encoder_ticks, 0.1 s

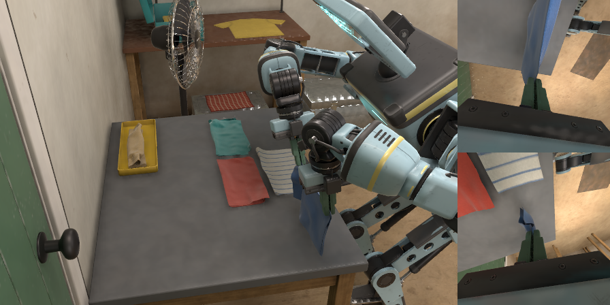R joints 140 4 -86 87 -66 77 -6, 447 122 911, -15 34 -93, -99 0 16, 2. L joints 145 63 -91 110 110 -108 -40, 446 332 912, -15 1 -99, -99 0 15, 2. Torso joints 254. Base. Camera 789 1066 1554, -13 -84 -53, -99 17 -2
3636,2098,1065,3035,1302,2919,1982,2,3699,2767,1016,3305,3301,820,1598,2,254,0,0,2048

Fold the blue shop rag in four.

3631,2109,1073,3071,1317,2911,2016,4,3698,2777,1020,3327,3333,800,1619,4,253,0,0,2048
